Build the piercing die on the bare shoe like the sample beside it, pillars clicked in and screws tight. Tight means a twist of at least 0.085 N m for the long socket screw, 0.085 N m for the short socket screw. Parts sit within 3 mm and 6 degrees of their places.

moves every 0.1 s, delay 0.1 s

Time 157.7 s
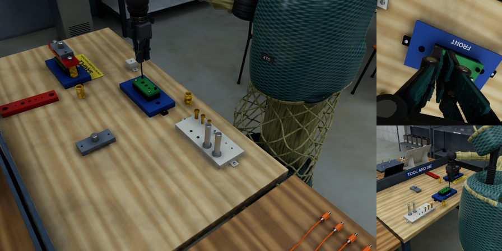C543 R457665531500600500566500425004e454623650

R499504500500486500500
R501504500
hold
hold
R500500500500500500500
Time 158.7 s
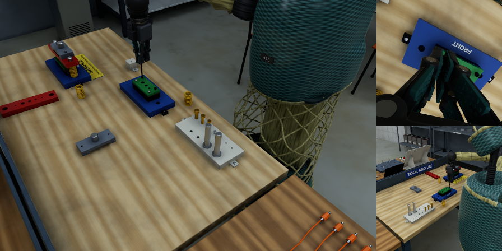C543 R457667531500600500567500426004e455623651

R502500495500549500500
R502500495500551500500
R501500495500551500500e497500494
R500500495500550500500
R499500495500550500500
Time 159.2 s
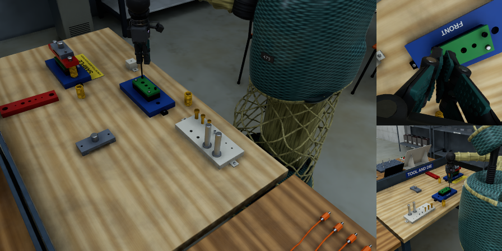C543 R458667528500600500480500402004e453623648

R498500495500551500500
R498500496500551500500e499500497
R497500497500551500500e499501498
R497500497499552500500
R496500498500553500500
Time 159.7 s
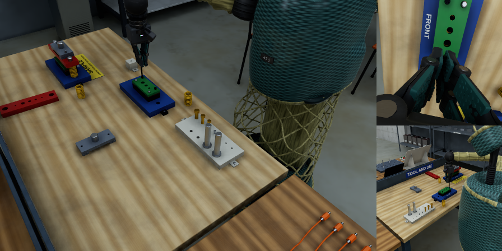C543 R457667526500600500413500451004e452622646

R496500499500552500500e500500499
R496500500500552500500e500503500
R496500501500553500500
R496500502500553500500
R497500503500553500500
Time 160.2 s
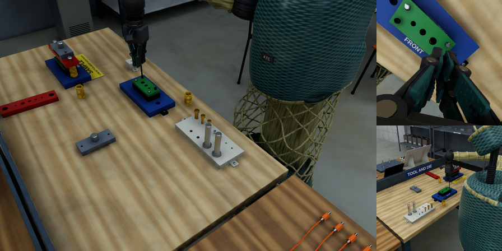C543 R454667526500600500416500554004e452621646

R497500503500553500500e502501504
R498500504500553500500
R499500504500553500500
R500500505500553500500e503501506
R501500505500552500500e503501506
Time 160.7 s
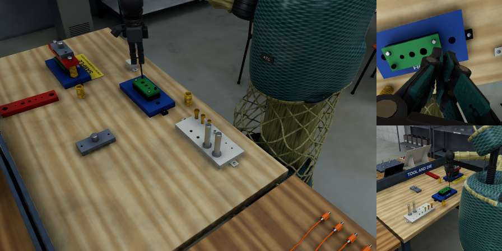C543 R452667529500600500501500600004e453620648

R502500504500551500500e502502504
R503500503500551500500
R504500503500551500500
R504499502500546500500
R502497501
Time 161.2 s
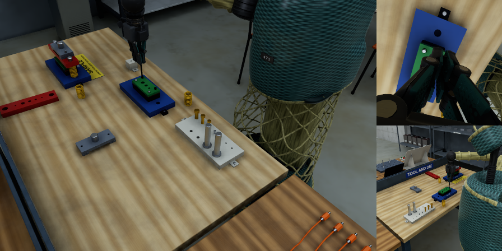C543 R454667531499600500582501557004e455620651

R500495500500499499500
R498496498500475500500
R497498497500458500500e498502497
R498499496500451500500
R498499495500450500500
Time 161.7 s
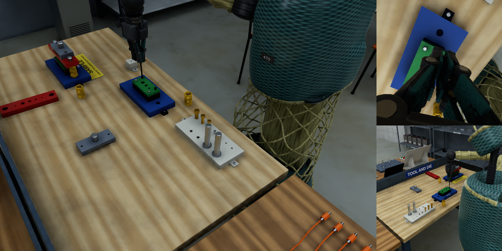C543 R453665530500600500561500580004e455620650

R499499494500450500500e497500496
R501500494500449500500e497502496
R501500495500447501500e497503495
R502499495500447501500
R503500495500448500500
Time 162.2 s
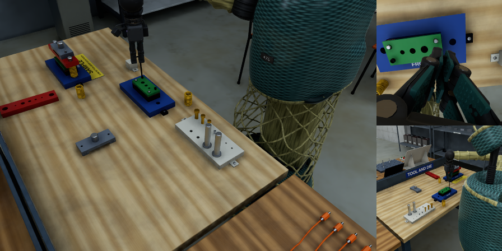C543 R452665528500600500469500595004e453620648

R504499496500448500500
R505499497500448500500e498503496
R505500498500447500500
R505500498500447500500
R506499499500447500500
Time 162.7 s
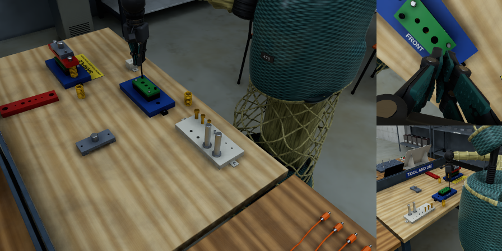C543 R454665526500600500403500526004e452621646

R506499500500448500500e500503499
R505500501500448500500e500505500
R504500502500448500500e500504500
R504499503500447500500e501501503
R504500504500449500500e502502504
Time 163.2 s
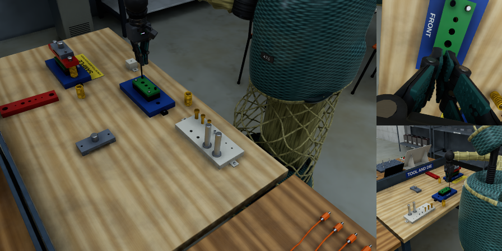C543 R457665527500600500425500434004e452622646

R503500504500450500500e502502504
R502500504500449500500e502502504
R501500504500450500500e503502505
R500499505500450500500e503502506
R499498505500450501500e502504504
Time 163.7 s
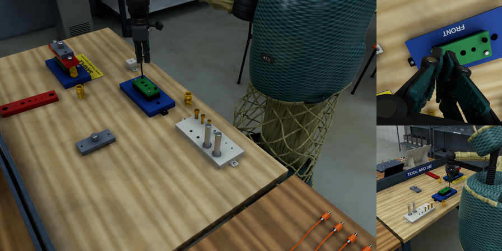C543 R458666529500600500510500401004e453623648

R498499504500450500500
R498501503500450500500
R497500502500453500500
R498503502500470500500
R500505501500489500500
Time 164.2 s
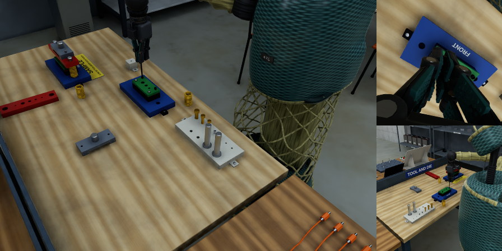C543 R457666531500600500584500445004e454623650

hold
hold
hold
R502500498500517500500
R503500497500534500500e498502497
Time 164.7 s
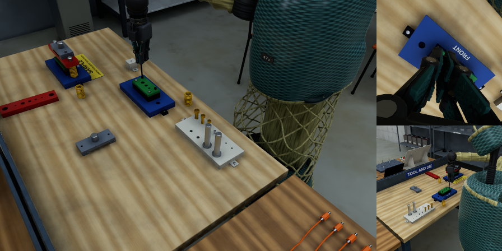C543 R457667531500600499584500446004e455624651

R503500496500544500500
R503500496500548500500
R502500495500550500500
R502500495500551500500e498498497
R501500495500550500500e497501494
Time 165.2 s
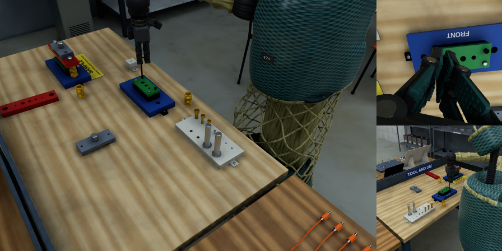C543 R458667529500600500514500401004e454623649

R500500495500550500500
R499500495500550500500
R498500495500551500500
R498500496500551500500e499500497
R497500497500552500500e499500498
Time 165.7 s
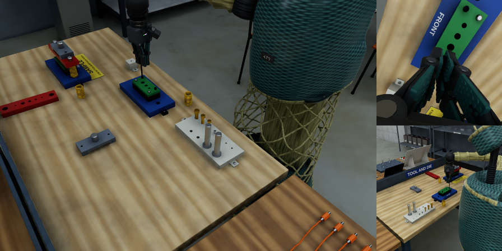C543 R457667527500600500428500431004e452622646

R496500498499552500500
R496500498500552500500e499499499
R496500499500553501500e500500499
R496500500500553500500e501498500
R495500501500554500500e501499503
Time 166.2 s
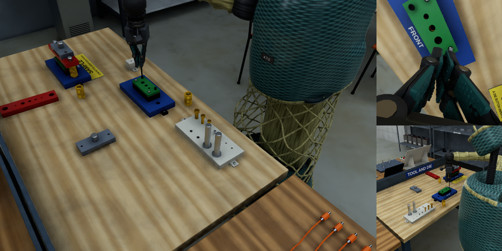C543 R455667526500600500402500522004e452621646

R496500502500553500500e501500503
R497500503500552500500e502500505
R498500504500553500500
R498500504500553500500
R499500504500552500500e502502504
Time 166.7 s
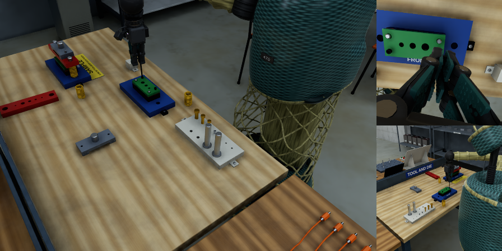C543 R453667528500600500465500594004e453621647

R500500504500553500500e502504505
R501500504500552500500
R502500504500552500500
R503500504500551500500
R504500503500550500500e502501504
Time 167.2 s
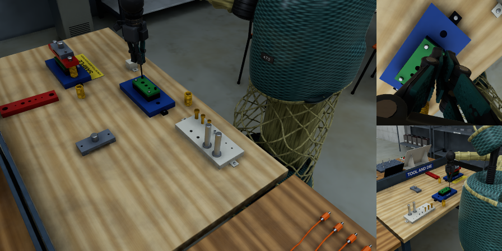C543 R453667530500600500559500581004e454621650

R504499502500542500500e501502502
R502497501500520500500
R500495499499494500500
R498495498500471500500
R497498497500456500500
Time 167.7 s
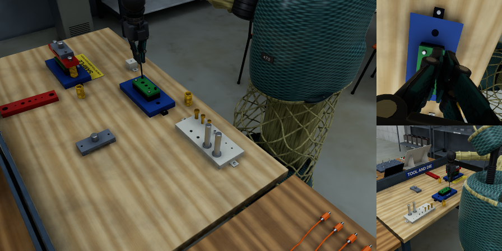C543 R454666531500600499583500556004e455621651

R497499495500451500500e497502495
R499499495500451500500
R500500495500449500500
R500500494500448501500
R501499494500448501500e497501494
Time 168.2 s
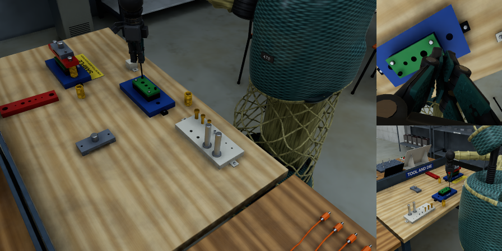C543 R452666529500600500504500600004e454620649

R503499495500448500500e497504494
R503500496500448500500
R504500496500448500500
R505500497500447500500
R505499498500447500500e499501497
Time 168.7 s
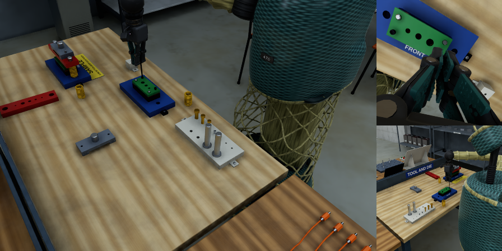C543 R454666526500600500419500558004e452621646

R505499499500448501500e499503498
R505500499500448501500e499503499
R506500500500447500500e500501500
R506499501500448500500e501501501
R505499502500448500500e501502503
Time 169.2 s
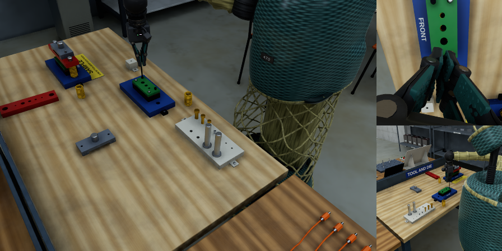C543 R456666526500600500407500464004e452621646

R504500503500448500500e501503502
R503500504500449500500e502501503
R503500504500449500500e502503505
R502499505500450500500e502504503
R500500505500450500500
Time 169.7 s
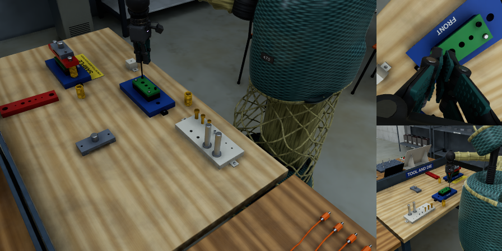C543 R458665528500600499477500403004e453623647

R499500504500450500500
R499499504500449501500
R498499504500449501500e502503503
R498500503500450500500e501505502
R497501503501456500500
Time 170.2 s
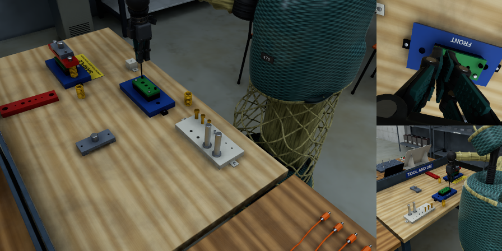C543 R457665531500600500565500424004e454623650

R498503502500474500500
R501504500
R501503499
hold
hold
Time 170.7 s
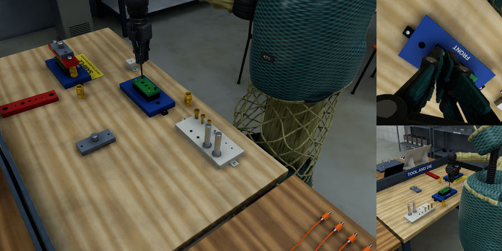C543 R457667531500600500586500448004e454624651

hold
R502500499500516500500
R503500498500534500500
R504500496500544500500
R503500496500548500500e498500496
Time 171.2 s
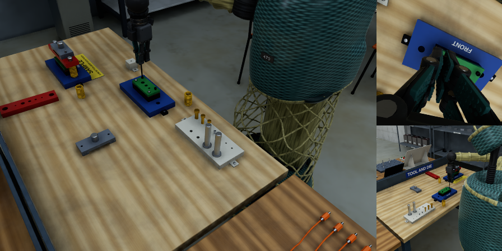C543 R457667531500600500564500423004e454624650

R502500495500550500500e498500497
R502500495500551500500e498499497
R501500495500551500500e497500494
R500500495500551500500
R499500495500550500500
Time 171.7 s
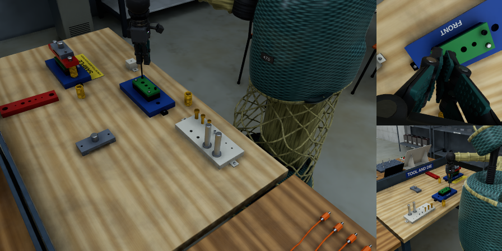C543 R458667528500600500476500403004e453624648

R498500495500550500500
R497500496500551500500e498499496
R497500497500552500500e499501498
R496500497500553500500
R496500498500553500500
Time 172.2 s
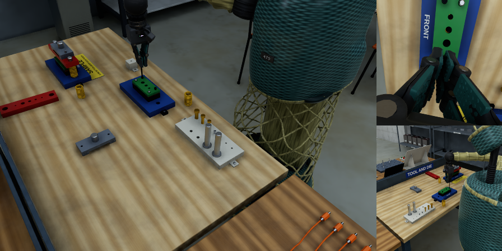C543 R456667526500600500407500464004e452622646

R496500499500553500500e500499500
R496500500500553501500e500501500
R496500501500553500500e501500502
R496500502499553500500e502501503
R497500503499553500500
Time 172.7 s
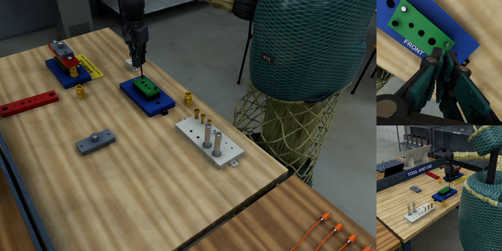C543 R454667526500600500414500551004e452621646

R498500504500553500500
R498500504500552500500
R499500503500543500500
R500500502500530500500e501503503
R500500502500523500500
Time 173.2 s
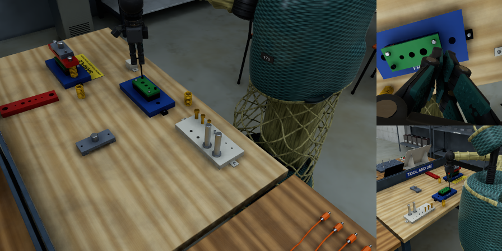C543 R452667529500600500496500600004e453620648

R501500501500521500500
R501500501500516500500
R501500500500510500500
R500500500500508500500
R501500500499507500500
